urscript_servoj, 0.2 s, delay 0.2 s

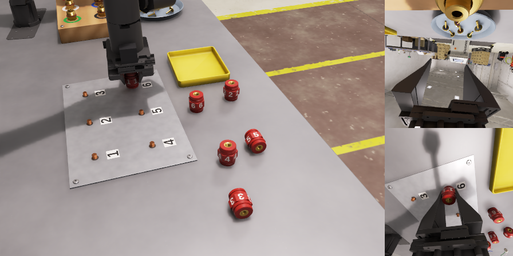R joints 32 18 106 56 89 117, 345 -75 25, 0 1 -100, 100 8 0, 27. L joints -1 -39 155 1 86 -6, 358 296 106, 89 -6 -46, 10 99 7, 75. Camera 395 -759 435, 8 78 -63, 99 -12 -2
servoj([0.5560, 0.3184, 1.8431, 0.9751, 1.5592, 2.0483]) # right
rq_move(163) # right
servoj([-0.0106, -0.6738, 2.6987, 0.0244, 1.4993, -0.1119]) # left
rq_move(0) # left

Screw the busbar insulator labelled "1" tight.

servoj([0.5561, 0.3161, 1.8465, 0.9691, 1.5579, 2.0786]) # right
rq_move(109) # right
